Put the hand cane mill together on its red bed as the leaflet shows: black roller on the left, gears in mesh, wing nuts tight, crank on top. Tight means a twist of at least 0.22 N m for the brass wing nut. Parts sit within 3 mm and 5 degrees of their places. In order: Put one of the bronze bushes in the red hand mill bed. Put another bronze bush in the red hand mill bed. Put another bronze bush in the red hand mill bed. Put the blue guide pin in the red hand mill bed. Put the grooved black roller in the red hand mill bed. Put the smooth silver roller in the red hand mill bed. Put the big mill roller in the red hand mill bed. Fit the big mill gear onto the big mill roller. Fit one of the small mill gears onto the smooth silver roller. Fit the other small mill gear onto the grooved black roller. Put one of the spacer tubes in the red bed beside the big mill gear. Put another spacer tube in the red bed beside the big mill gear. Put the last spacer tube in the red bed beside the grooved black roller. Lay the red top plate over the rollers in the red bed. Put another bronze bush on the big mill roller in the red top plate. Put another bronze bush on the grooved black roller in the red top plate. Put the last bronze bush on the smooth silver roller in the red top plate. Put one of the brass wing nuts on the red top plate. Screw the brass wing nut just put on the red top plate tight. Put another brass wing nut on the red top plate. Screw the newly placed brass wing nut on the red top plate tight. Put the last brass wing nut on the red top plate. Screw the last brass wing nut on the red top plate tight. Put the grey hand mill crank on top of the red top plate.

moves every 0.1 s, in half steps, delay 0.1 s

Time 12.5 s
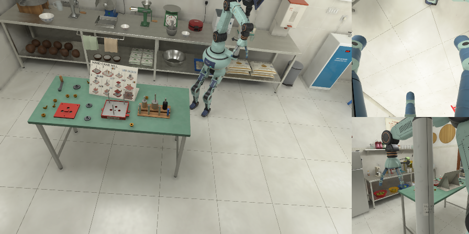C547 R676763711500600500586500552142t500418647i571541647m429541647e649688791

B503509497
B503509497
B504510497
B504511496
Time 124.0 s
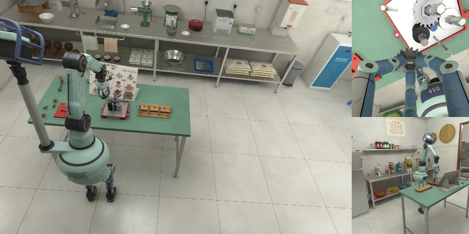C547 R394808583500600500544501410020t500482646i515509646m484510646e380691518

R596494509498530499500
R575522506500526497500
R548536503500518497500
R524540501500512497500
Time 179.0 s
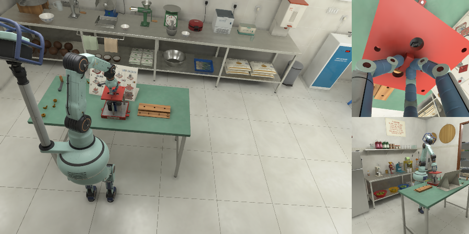C547 R409802587500599514502486599006t500480645i505504645m495504646e383690514

R501502496500502500500
R501504496497502500500
R501506498
R500508500
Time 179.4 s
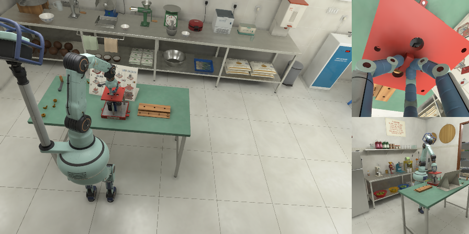C547 R409804587500599512503488599006t500480645i505504645m495504646e383690514

R498508499
R498506499
R500504500
R500504500
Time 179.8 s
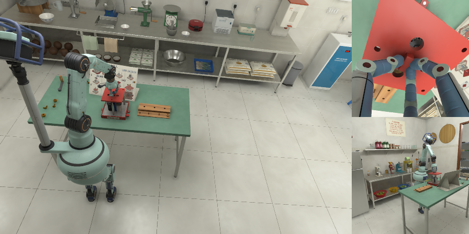C547 R409806587500599512503488599006t500480645i505504645m495504646e384691516

R500506500
R501506498
R501506498
R498506499
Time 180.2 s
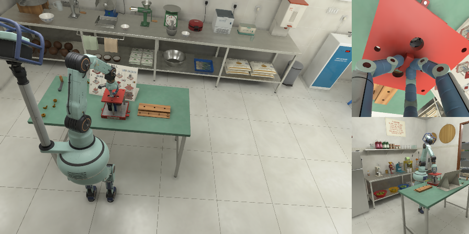C547 R409809587500599512503488599006t500480645i505504645m495504646e384691517

R498508499
R500504500
R501500498
hold
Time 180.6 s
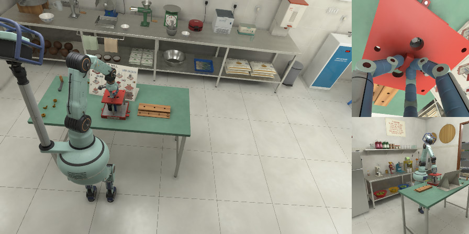C547 R409811587500599512503488599006t500480645i505504645m495504646e385692519

hold
hold
R500496500
R499500502
R499504502501500498500
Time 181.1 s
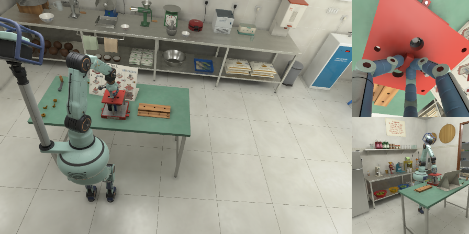C547 R409811587500599512503488599006t500480645i505504645m495504646e385692519

R500506500
R500506497
R500506500
R500506500
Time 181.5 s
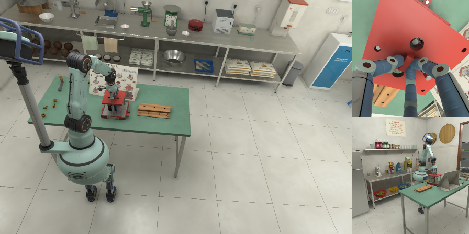C547 R409814587501599513503487599006t500480645i505504645m495504646e385693520

R500506500
R498506499
R500506500
R501506498
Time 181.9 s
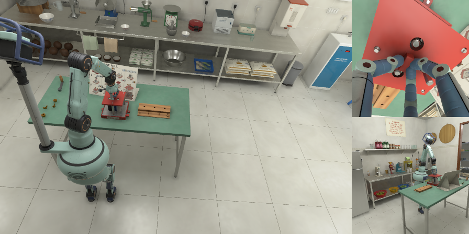C547 R409816587501599513503487599006t500480645i505504645m495504646e386693522

R500506497
R498506499
R500506500
R500504500
